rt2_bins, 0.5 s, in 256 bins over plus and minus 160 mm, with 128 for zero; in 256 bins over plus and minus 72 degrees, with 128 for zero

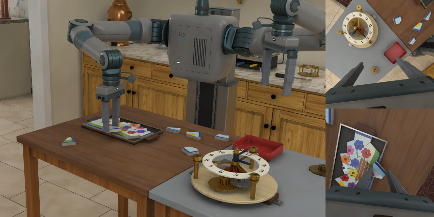R 646 -58 52, 1 0 -100, 100 10 1, 54. L 529 524 282, 0 0 -100, -67 -74 0, 125. Base. Camera 1874 923 607, -82 -50 -29, -53 85 4

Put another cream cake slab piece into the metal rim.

0 80 113 128 128 128 200 157 128 128 128 128 128 128 5 128 128 128
